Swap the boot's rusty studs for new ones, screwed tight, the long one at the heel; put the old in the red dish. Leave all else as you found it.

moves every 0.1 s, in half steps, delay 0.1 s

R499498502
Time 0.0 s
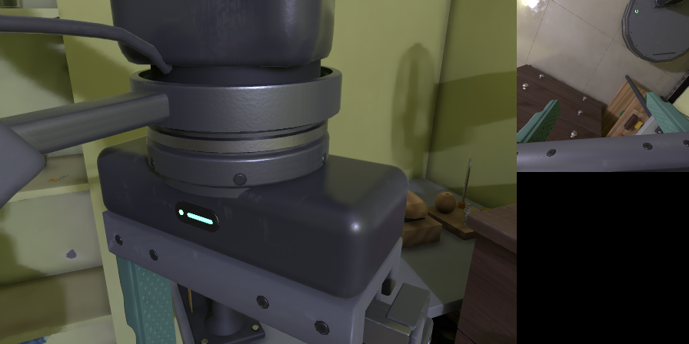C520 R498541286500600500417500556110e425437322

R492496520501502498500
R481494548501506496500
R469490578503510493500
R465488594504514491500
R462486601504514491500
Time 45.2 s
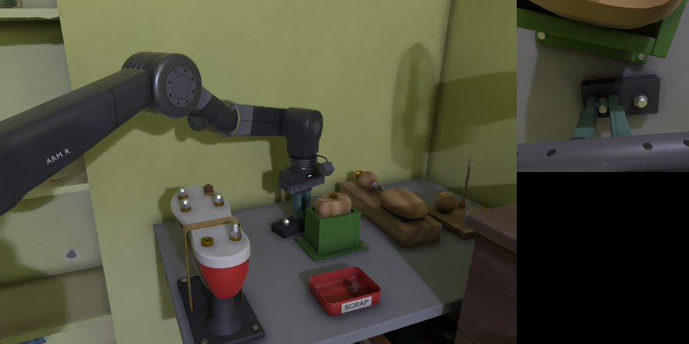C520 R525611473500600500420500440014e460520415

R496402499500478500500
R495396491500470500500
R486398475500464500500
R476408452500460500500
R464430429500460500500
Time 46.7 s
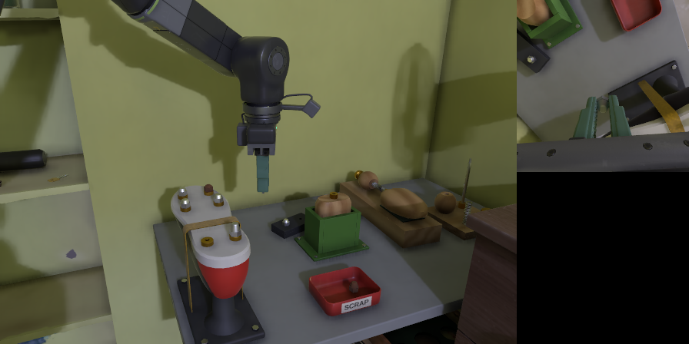C520 R500570422500600500497500400014e439455380

R451478403500468500500
R449478402500466500500
R451478403499466502500
R452480405497466501500
R454486411498468499500
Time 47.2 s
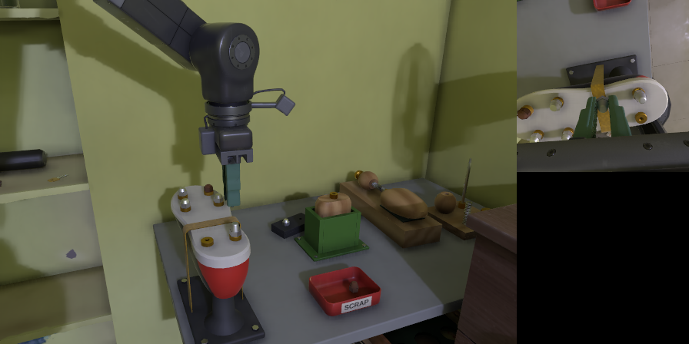C520 R487564396500600501528501404014e428443362

R466500435500476500500
R479514461500486500500
R491514484497494501500
hold
hold
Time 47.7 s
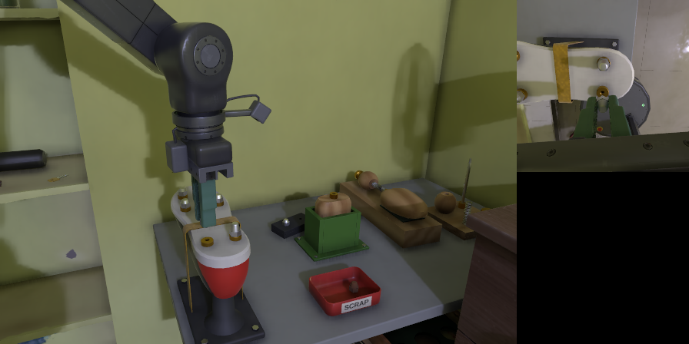C520 R480565381500600500546500411014e422439354

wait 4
R499500502
hold
hold
hold
R498506499
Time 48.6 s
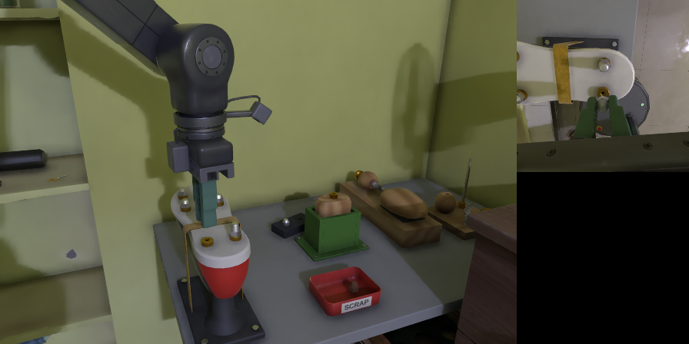C520 R480565381500600500546500411014e423439354

R498514499
R498520499
R499518497
R499516497
R498514499
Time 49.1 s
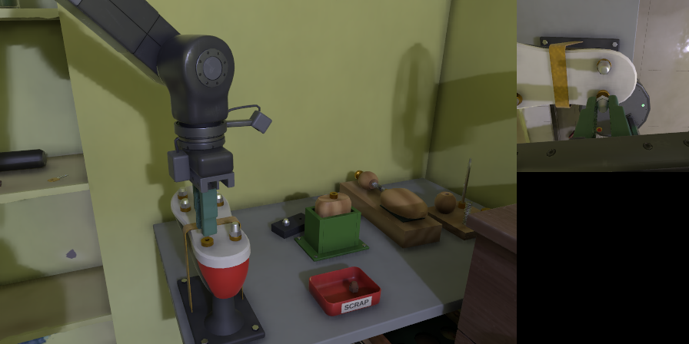C520 R480569381500600500546500411014e425440356

R498508499
R501502498501500498500
hold
hold
R498500499501522498500
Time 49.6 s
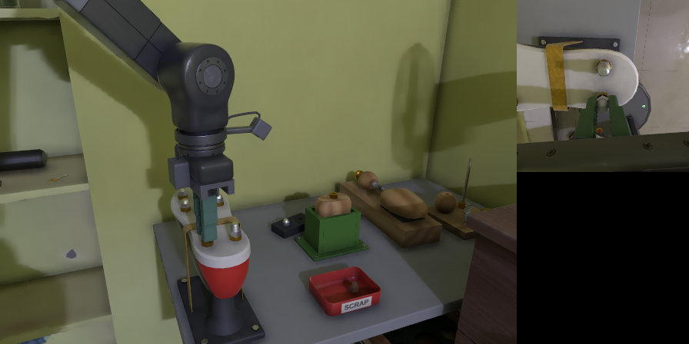C520 R480571381500600500546500411014e426441357

R498500499501548498500
R498500499500576500500
R498500499500598500500
R498500499500610500500
R498500499500612500500
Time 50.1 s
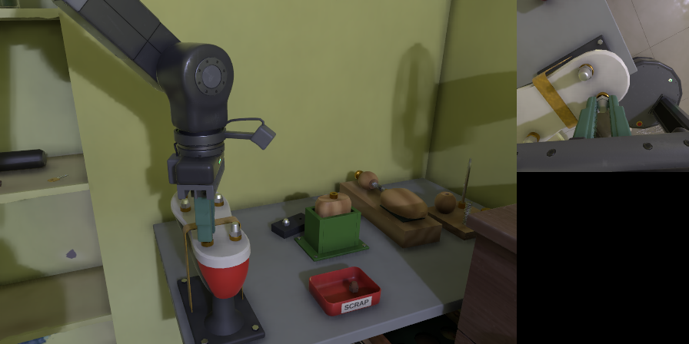C520 R480571381500600500485500401014e426441357

R498500499500612500500
R498500499500612500500
R498500499498612499500
R499500497500612500500
R499500497500612500500
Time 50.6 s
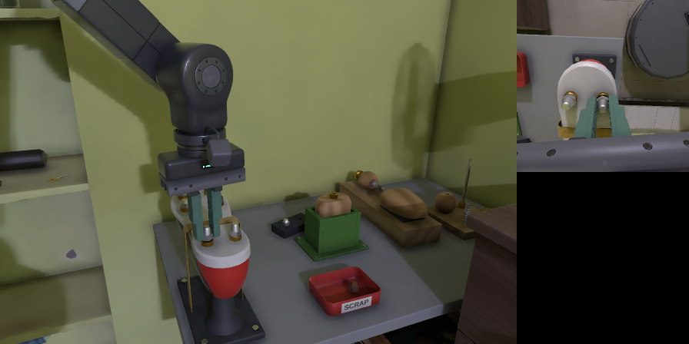C520 R480571381500600500407500463014e426441357

R498500499500612500500
R498500499500612500500
R498500499499612502500
R498500499499612502500
R498500499500612500500
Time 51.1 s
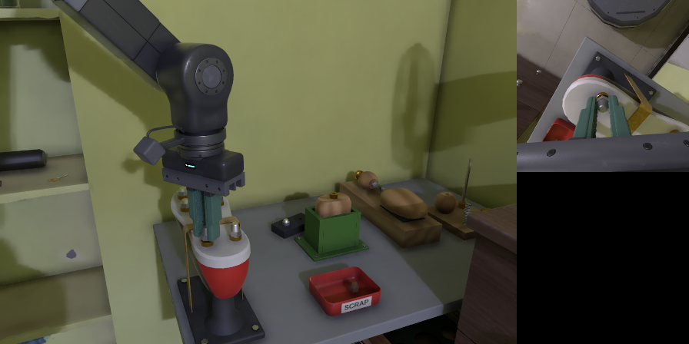C520 R480571381500600500421500561014e426441357

R498500499500612500500
R498500499500612500500
R498500499500612500500
R498498499500612500500
R498498499500612500500
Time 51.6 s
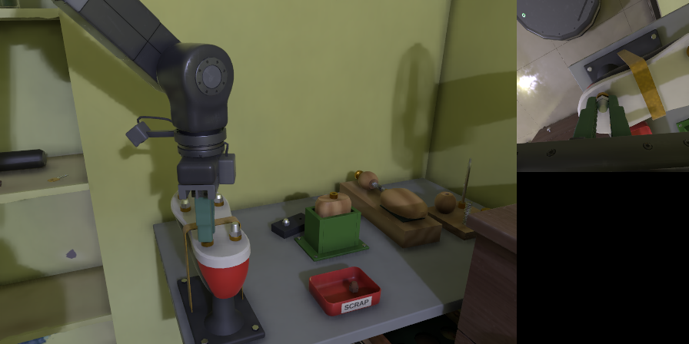C520 R480571381500600500513500599014e426441357

R498498499500610500500
R498498499500612500500
R498498499500612500500
R498498499500612500500
R498498499500612500500
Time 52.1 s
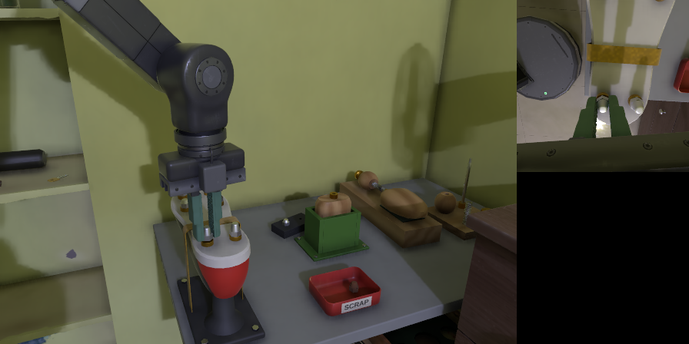C520 R480571381500600500592500540014e426441357

R498498499500612500500
R498498499500608500500
R498498499500592500500
R498498499500572500511
R498498499500542500500
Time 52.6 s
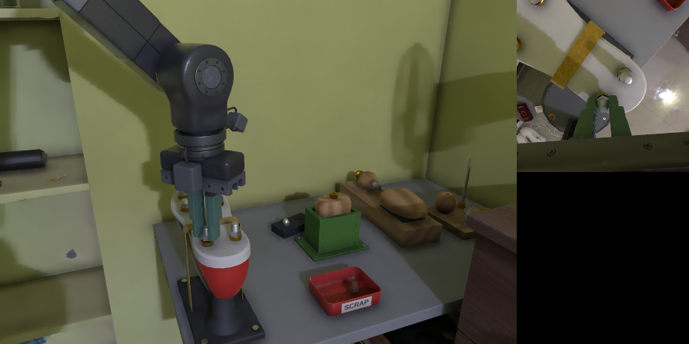C520 R480571381500600500586500449014e426441357

hold
hold
hold
hold
R500500500500492500500
R498500499500454500500
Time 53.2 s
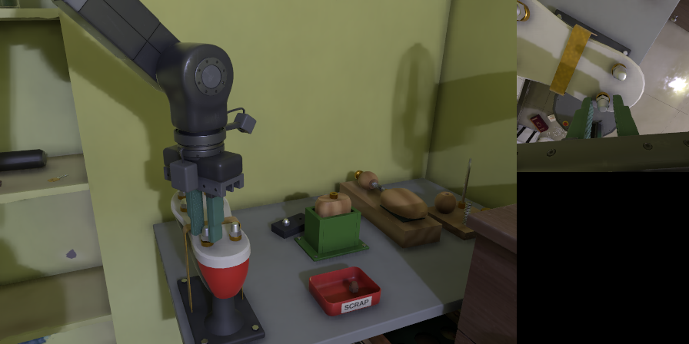C520 R480571381500600500580500439025e426441357

R498500499500412500500
R498498499500392500500
R498498499500388500500
R498498499500388500500
R498500499500388500500
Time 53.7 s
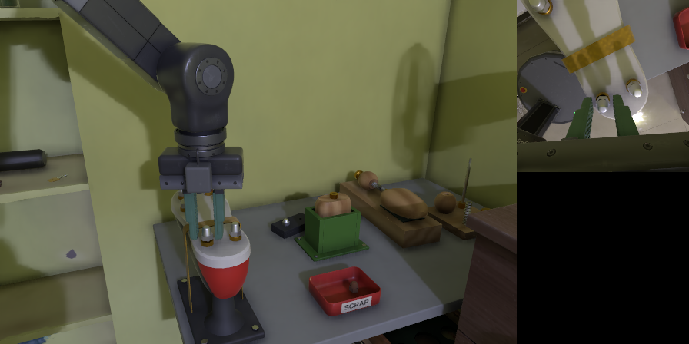C520 R480571381500600500600500509025e426441357

R498500499500388500500
R498500499500388500500
R498498499500388500500
R501498498500388500500
R501498498500388500500
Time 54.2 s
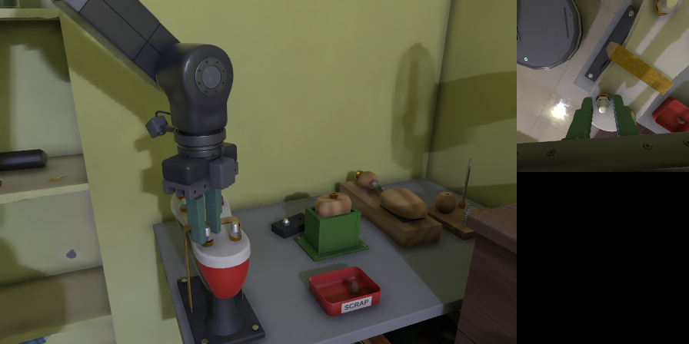C520 R480571381500600500542500591025e426441357

R498500499500388500500
R498500499500388500500
R498500499500390500500
R498498499500390500500
R498498499500388500500
